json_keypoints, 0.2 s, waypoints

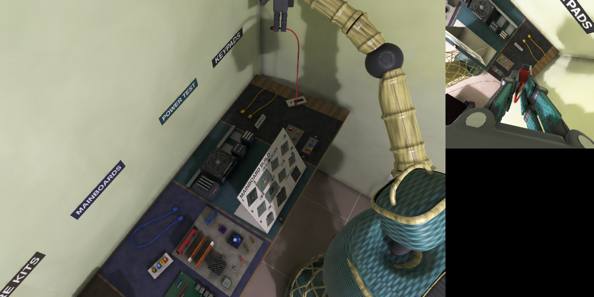R 910 -380 647, -1 0 -100, 65 -76 -1, 16. Base. Camera 122 444 1513, 47 -25 -85, -63 -77 -11
{"arm": {"points": [911.2, -379.9, 766.8, 898.4, -366.2, 646.9, 921.7, -393.4, 646.7]}, "base": [0.0, 0.0, 0.000]}

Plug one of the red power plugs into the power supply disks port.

{"arm": {"points": [903.9, -349.7, 774.2, 896.8, -342.1, 654.2, 909.0, -357.9, 654.2]}}
